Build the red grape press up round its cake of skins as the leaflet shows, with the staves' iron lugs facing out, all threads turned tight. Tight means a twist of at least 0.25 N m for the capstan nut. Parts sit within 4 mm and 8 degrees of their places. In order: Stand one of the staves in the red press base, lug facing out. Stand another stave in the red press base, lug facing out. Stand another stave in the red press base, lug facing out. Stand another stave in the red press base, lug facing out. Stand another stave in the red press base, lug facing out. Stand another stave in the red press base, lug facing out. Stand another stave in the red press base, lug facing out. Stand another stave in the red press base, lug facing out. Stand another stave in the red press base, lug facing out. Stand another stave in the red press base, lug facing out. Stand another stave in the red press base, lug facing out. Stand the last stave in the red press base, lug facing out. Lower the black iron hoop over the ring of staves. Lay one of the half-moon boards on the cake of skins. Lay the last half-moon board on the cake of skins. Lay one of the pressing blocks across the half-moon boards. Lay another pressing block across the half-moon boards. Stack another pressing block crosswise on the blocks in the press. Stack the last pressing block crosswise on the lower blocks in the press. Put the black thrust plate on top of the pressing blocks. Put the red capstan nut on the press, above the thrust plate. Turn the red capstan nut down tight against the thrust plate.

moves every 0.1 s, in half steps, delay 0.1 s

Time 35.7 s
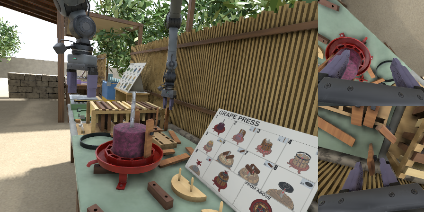C510 R523558562501600500420501560040e520412569 L437522410500600500415500552094e465421349

R500500500
hold
R500500500502500500460
hold
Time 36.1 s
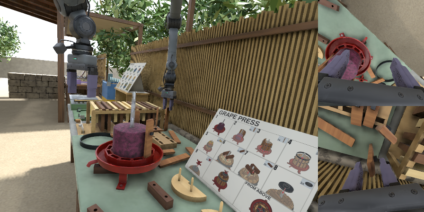C510 R523558562501600500420501560040e520413568 L437522410500600500415500552094e465421349

hold
hold
hold
hold
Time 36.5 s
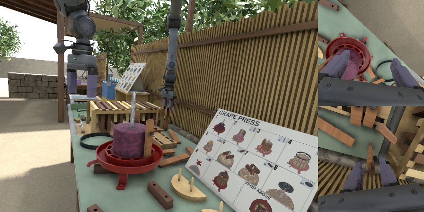C510 R523558562501600501420500560031e520413568 L437522410500600500415500552094e465421349

hold
hold
R500496500
R500476500
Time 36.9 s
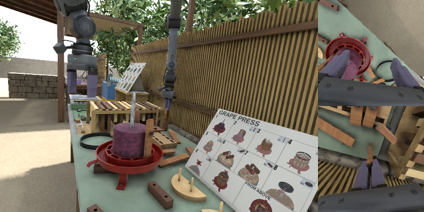C510 R523558562501600501420500560011e520413568 L437522410500600500415500552094e465421349

R500452498500502500500
R494438480500512500500
R488436453498524500500
R480452423498532502500
